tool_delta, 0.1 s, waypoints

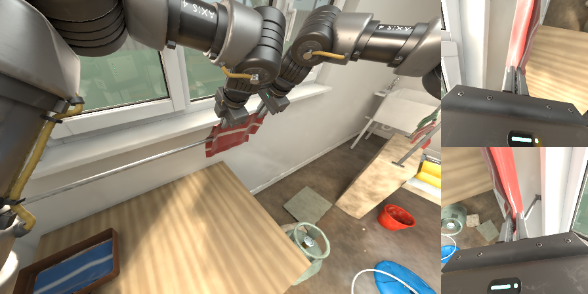R 151 258 524, -19 87 46, -43 -50 75, 8. L 12 257 443, -19 87 46, 43 50 -75, 2. Base. Head 3 39. Camera 745, 0 63 78, 100 0 0

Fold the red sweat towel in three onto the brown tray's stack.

R520480469504500500497 L482520469497500500498 B500500500 E499500
